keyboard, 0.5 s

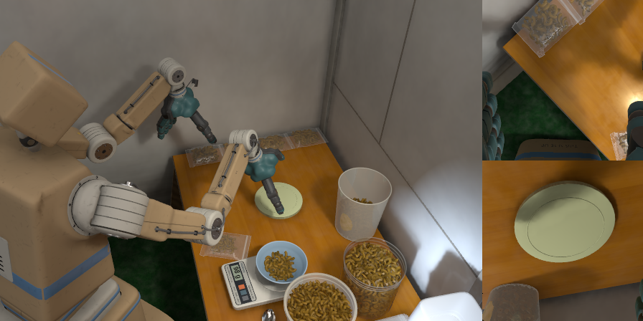R 114 1187 1193, 43 89 16, -10 -12 99, 156, tips 0 -112 170, 43 108 174, 14 108 174, -14 108 174, -43 108 174. L -198 1052 1327, 10 99 9, 90 -6 -44, 156, tips 0 97 180, 43 -93 183, 14 -93 183, -14 -93 183, -43 -93 183. Camera 1299, 0 67 74, 100 1 0

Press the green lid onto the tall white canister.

R> d1 f26 L> a1 f53 s2 k2 j1
